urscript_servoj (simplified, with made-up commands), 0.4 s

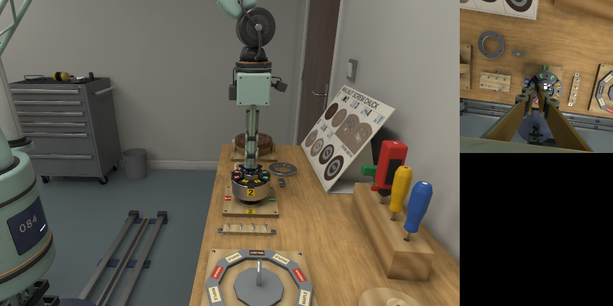R joints -7 35 107 0 38 7, 755 93 114, 0 0 -100, 0 -100 0, 11. Torso joints 153. Camera 730 -645 432, -4 93 -38, 100 5 0
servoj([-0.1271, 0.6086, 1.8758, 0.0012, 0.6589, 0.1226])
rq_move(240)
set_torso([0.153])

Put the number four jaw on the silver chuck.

servoj([-0.1283, 0.6155, 1.8790, 0.0016, 0.6489, 0.1234])
rq_move(255)
